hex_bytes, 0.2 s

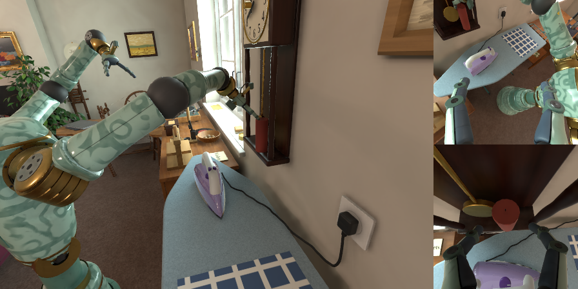R 111 207 694, 64 76 14, 21 0 -98, 56, tips 0 -34 97, 0 33 97. L -325 50 741, 56 67 -49, -52 -18 -84, 83, tips 0 50 96, 0 -49 97. Camera 1385, -3 40 91, 100 7 0

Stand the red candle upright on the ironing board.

8697F78F580080080052F800800800800800800800800800800800800000800800800800800800
